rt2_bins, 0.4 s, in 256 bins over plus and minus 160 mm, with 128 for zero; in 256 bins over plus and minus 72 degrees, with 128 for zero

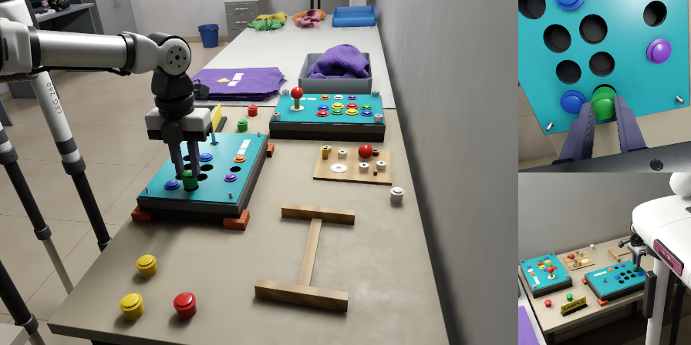R 621 -2 97, 0 -1 -100, 99 15 0, 22. Base. Camera 1004 -554 480, -33 78 -52, 93 35 -7

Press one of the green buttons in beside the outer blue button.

0 128 128 116 128 128 128 254 128 128 128
